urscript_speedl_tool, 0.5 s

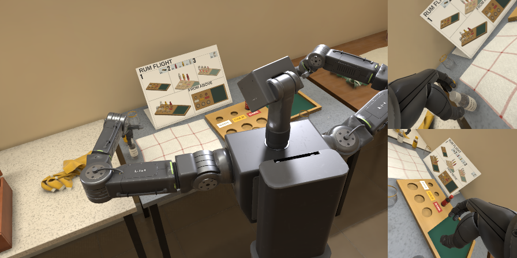R 333 788 1173, 0 100 0, -72 0 70, 41, tips 13 13 105, 20 66 106, 6 67 106, -8 34 56, -18 33 50. L -348 893 1036, 0 100 0, 18 0 -98, 43, tips 13 -12 104, 20 -67 105, 5 -67 106, -8 -34 56, -18 -32 50. Base. Camera 991, -6 64 77, 100 9 0

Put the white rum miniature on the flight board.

speedl(in_tool([0.000, 0.000, 0.000, 0.00, 0.00, 0.00]), a=5) # right
rq_move(124) # right
set_thumb([0.000, 0.000, 0.000]) # right
set_index([0.000, 0.000, 0.000]) # right
set_middle([0.000, 0.000, 0.000]) # right
set_ring([0.000, 0.000, 0.000]) # right
set_little([0.000, 0.000, 0.000]) # right
speedl(in_tool([0.000, 0.000, 0.038, 0.00, 0.00, 0.00]), a=5) # left
rq_move(119) # left
set_thumb([0.000, 0.000, 0.000]) # left
set_index([0.000, 0.000, 0.000]) # left
set_middle([0.000, 0.000, 0.000]) # left
set_ring([0.000, 0.000, 0.000]) # left
set_little([0.000, 0.000, 0.000]) # left
set_base([0.000, 0.000, 0.000])
